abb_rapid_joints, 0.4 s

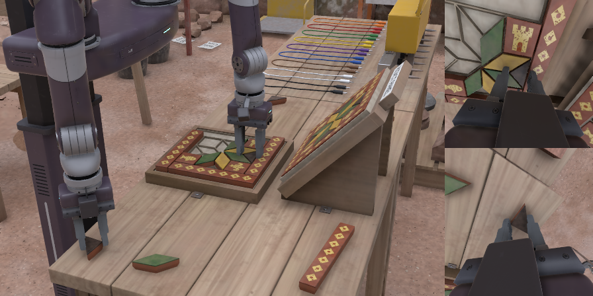R joints 54 41 53 91 -3 -5 -1, 224 -412 30, 0 0 -100, -76 -65 0, 32. L joints -29 62 10 99 1 9 119, 394 1 55, 0 0 -100, 100 2 0, 38. Torso joints 849. Base. Camera 847 -1184 711, -36 81 -45, 92 39 -3
T_ROB_R: MoveAbsJ [53.9,41.0,52.9,90.5,-3.1,-4.7,-1.1], vmax, fine, tool0;
T_ROB_R: g_MoveTo 31.8;
T_ROB_L: MoveAbsJ [-29.1,62.5,9.7,98.7,1.3,8.7,118.9], vmax, fine, tool0;
T_ROB_L: g_MoveTo 37.8;
Set_torso [849.2];
Set_base [0.0,0.0,0.0];

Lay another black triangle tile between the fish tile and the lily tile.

T_ROB_R: MoveAbsJ [49.5,32.8,53.7,97.8,-2.1,-4.4,-1.0], vmax, fine, tool0;
T_ROB_R: g_MoveTo 21.9;
T_ROB_L: MoveAbsJ [-25.6,59.1,10.4,101.8,1.4,8.4,113.0], vmax, fine, tool0;
T_ROB_L: g_MoveTo 48.8;
Set_base [-0.1,-0.1,0.0];
